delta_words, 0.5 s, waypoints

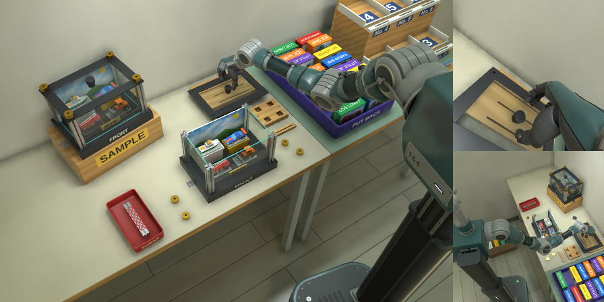R 8 1050 1189, -1 100 0, -56 0 83, 55, tips 15 12 124, 24 81 125, 6 81 126, -10 41 66, -22 39 59. Base. Camera 1130, 0 78 63, 100 0 0

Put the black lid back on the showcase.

R down 33 near 1 ccw 1 close 40t500520500i500480500m500479500r500501499l501500499 B500500500
